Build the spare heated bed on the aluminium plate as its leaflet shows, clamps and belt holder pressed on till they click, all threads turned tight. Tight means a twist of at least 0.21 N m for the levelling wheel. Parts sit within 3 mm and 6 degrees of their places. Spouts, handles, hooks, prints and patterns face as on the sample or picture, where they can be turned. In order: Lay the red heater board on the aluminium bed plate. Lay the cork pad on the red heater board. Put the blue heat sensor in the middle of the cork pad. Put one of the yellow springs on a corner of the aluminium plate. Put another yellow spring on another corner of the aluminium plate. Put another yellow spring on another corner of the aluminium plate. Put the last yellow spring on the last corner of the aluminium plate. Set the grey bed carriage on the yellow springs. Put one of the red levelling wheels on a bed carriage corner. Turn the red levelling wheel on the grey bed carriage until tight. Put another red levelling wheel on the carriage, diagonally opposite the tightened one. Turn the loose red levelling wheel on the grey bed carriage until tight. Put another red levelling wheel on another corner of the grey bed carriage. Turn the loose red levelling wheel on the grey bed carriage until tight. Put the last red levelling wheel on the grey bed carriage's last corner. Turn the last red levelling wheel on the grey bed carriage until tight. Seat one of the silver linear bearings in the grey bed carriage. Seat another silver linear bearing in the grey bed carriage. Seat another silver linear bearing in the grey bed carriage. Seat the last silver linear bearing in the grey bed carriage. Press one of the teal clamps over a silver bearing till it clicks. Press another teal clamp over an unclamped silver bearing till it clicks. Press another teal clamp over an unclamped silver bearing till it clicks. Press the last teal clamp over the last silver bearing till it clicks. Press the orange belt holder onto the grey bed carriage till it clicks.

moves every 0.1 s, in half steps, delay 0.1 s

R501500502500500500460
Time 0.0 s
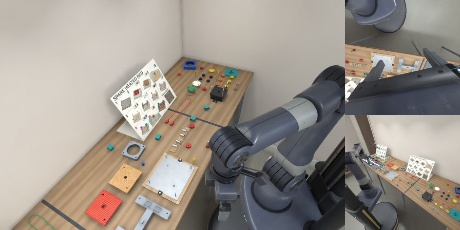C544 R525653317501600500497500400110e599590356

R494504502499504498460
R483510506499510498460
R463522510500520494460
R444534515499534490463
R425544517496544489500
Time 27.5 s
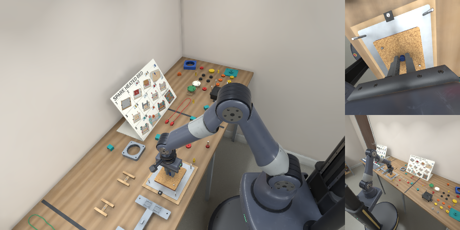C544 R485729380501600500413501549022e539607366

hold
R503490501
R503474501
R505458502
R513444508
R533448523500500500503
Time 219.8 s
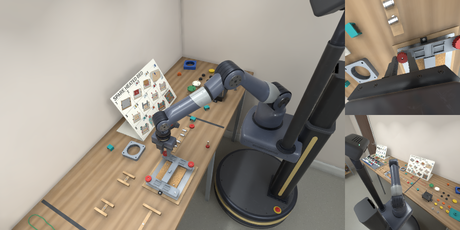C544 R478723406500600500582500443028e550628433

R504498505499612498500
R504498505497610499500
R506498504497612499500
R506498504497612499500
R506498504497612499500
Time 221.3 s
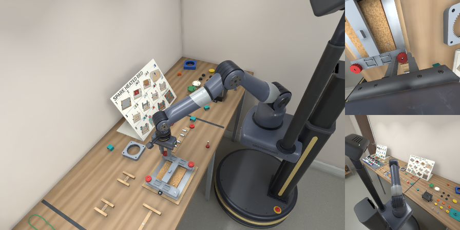C544 R479723406500600500416500554028e550628433

R503498503500542500500
hold
hold
R501498504500502500510
R501498504500502500509
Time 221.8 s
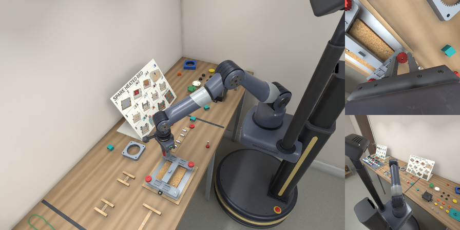C544 R479723406500600500443500582028e551628433

hold
hold
R502498499500492500500
R502498499500456500500
R503498501500420500500
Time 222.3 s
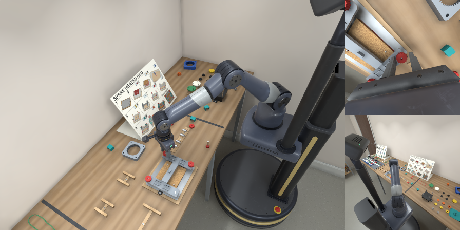C544 R479723406500600500441500581037e550628433

R503498501500402500500
R503498501500400500500
R503498501500400500500
R503498501503398501500
R503498501503398501500
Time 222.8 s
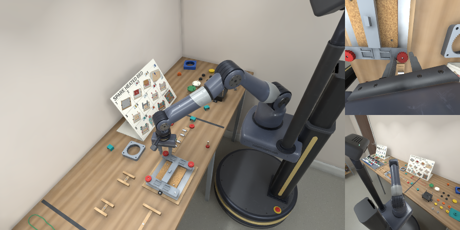C544 R479723406500600500400500508037e550628433

R502498499500398500500
R501498502500398500500
R501498502500400500500
R503498501500398500500
R503498501500398500500
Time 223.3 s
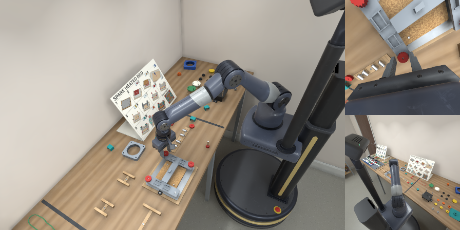C544 R479723406500600500436500423037e550628433

R503498501503398501500
R502498499503400501500
R502498499500398500500
R503498501500406500500
R503498501500442500500
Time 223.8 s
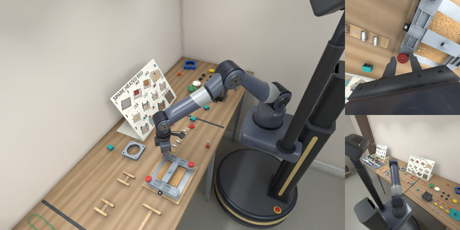C544 R479723406500600500527500404037e550628433

R503498501500478500500
hold
R503498501500500500463
hold
hold
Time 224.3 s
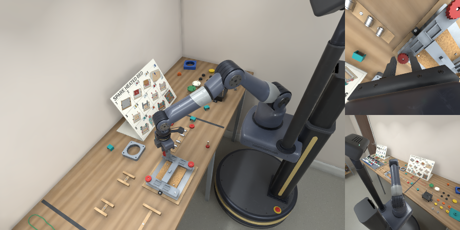C544 R479723406500600500551500414031e550628433

hold
R501498502501508502500
R501498502500546500500
R501498502500586500500
R499498503500604500500
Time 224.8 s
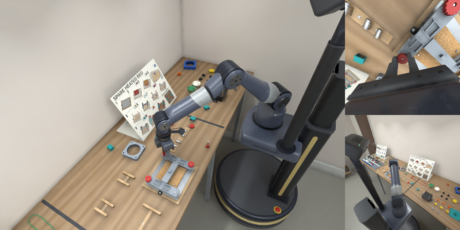C544 R479723406500600500539500408027e550628433

R499498504498606501500
R499498504498608501500
R499498504498610501500
R499498504498608501500
R500498506498608501500
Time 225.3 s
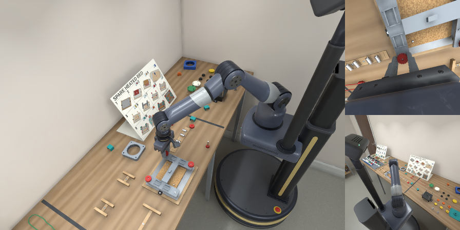C544 R479723406500600500444500417027e550628433

R500498506499610503500
R503498508501610502500
R503498508500608500500
R504498507500612500500
R503498503500612500500
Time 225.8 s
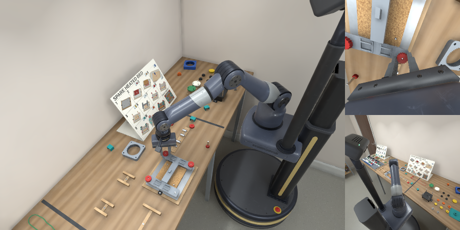C544 R478723406500600500400500501028e550628433

R503498501500606500500
R503498501500568500500
hold
hold
R500498500
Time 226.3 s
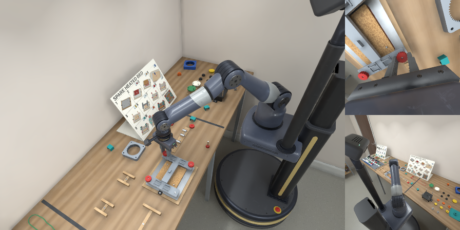C544 R479723406500600500424500565028e550628433

hold
R500498500499502503510
R500498500499502503509
hold
hold
R503496501500500500500
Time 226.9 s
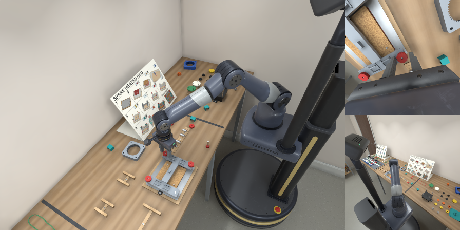C544 R479723406500600500425500566037e550628433

R503486501
R503472501
R503452501
R503438501
R503444501
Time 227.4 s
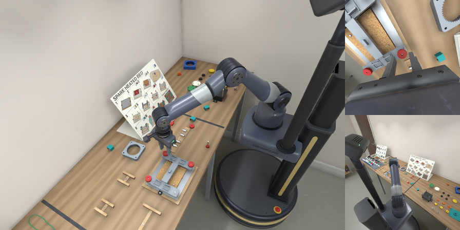C544 R479716406500600500425500566037e552625434

R503464501
R503482501
hold
hold
hold
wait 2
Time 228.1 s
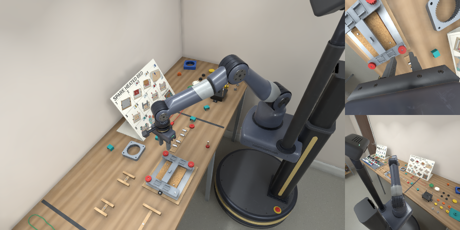C544 R479709406500600500425500566037e554623435

R500500500
hold
hold
R503498501
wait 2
B499506500
B497517500
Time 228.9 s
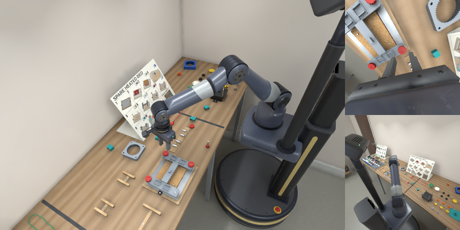C544 R479710406500600500425500566037e554623435

B494530500
B492540500
B491549500
B490555500
B489560499
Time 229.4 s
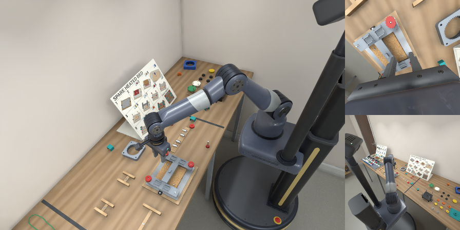C544 R472710387500600500425500566037e548623418

B488563499
B488563500
B489560500
B490554500
B491546500
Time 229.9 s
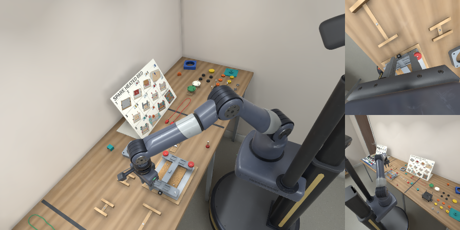C544 R461710354500600500425500566037e537623386

B493537500
B495527500
B497515500
B500507500
B507510500
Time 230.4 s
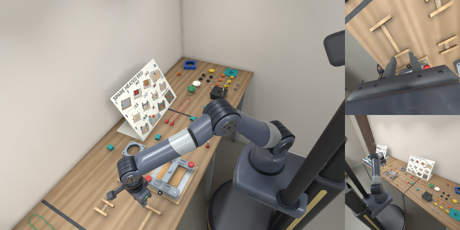C544 R456710340500600500425500566037e532623368

B516522500
B524534499
B529542499
B531546499
B532547500
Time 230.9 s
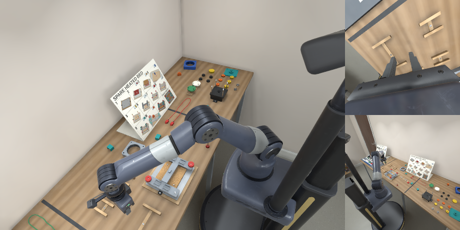C544 R439710332500600500425500566037e517623361

B530544500
B525537499
B518527499
B511515500
hold
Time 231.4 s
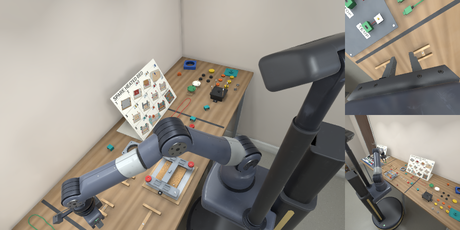C544 R417710321500600500425500566037e493623350

hold
hold
hold
hold
hold
